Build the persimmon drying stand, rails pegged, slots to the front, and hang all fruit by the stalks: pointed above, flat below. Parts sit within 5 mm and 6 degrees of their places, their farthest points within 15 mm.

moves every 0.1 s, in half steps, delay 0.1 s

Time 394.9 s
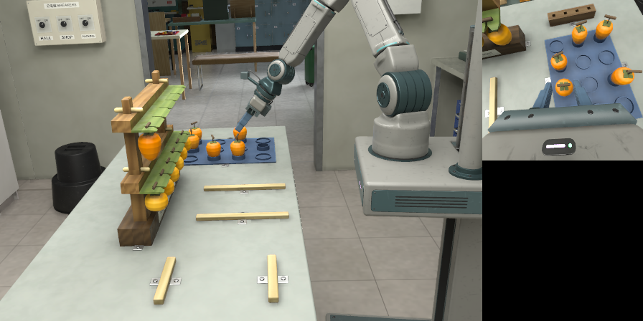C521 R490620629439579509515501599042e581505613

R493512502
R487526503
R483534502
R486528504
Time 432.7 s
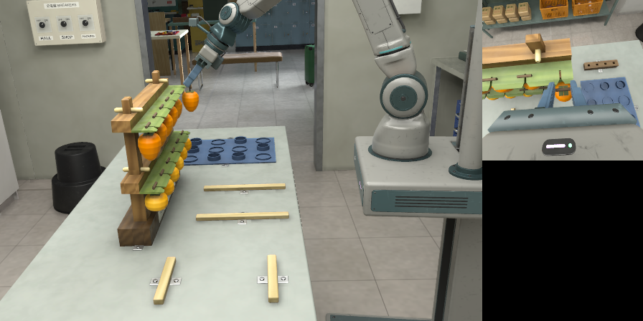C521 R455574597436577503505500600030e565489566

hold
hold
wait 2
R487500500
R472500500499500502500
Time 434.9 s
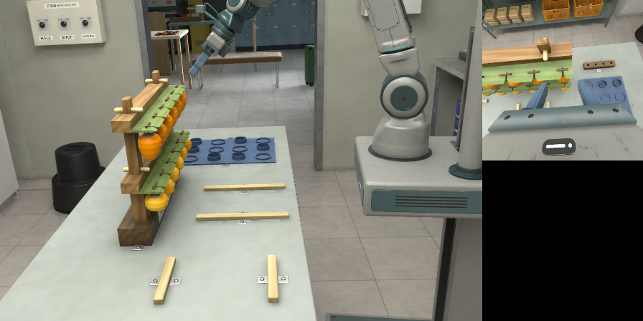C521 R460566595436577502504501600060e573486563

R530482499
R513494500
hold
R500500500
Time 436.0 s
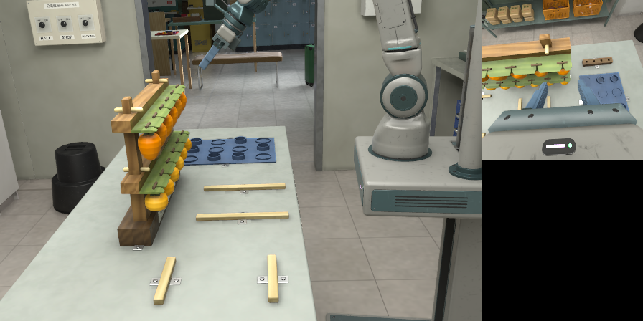C521 R468561595436577502504501600060e581484561

done
